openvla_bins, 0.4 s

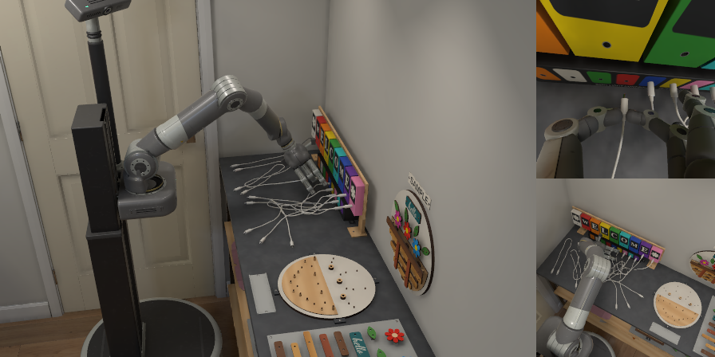R 190 -1 2475, 57 72 41, 14 40 -90, 4, tips 0 -17 159, 30 95 176, 0 10 161, -30 96 176. Base. Camera 2144, -1 -86 -50

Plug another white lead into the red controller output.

132 129 128 127 126 127 0 128 125 130 128 126 129 128 133 132 128 126 129 128 128 128
